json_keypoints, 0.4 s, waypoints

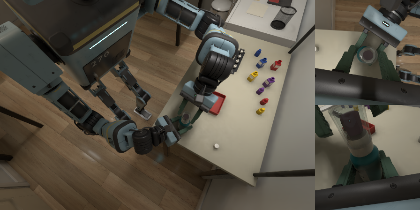R 520 5 841, 33 88 -35, 94 -35 0, 45. L 519 -2 927, -1 -50 -87, -100 0 1, 48. Base. Camera 596 -216 1442, -33 31 -89, 76 65 -6
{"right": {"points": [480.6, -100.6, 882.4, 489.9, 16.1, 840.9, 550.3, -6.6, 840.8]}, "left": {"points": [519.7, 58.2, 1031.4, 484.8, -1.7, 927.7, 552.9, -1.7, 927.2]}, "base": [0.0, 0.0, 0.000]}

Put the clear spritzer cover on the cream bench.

{"right": {"points": [481.3, -100.7, 873.1, 495.0, 14.2, 831.6, 545.3, -4.6, 830.9]}, "left": {"points": [520.7, 57.2, 1028.5, 497.2, -2.7, 924.8, 542.4, -2.8, 924.4]}, "base": [0.2, -0.1, 0.000]}
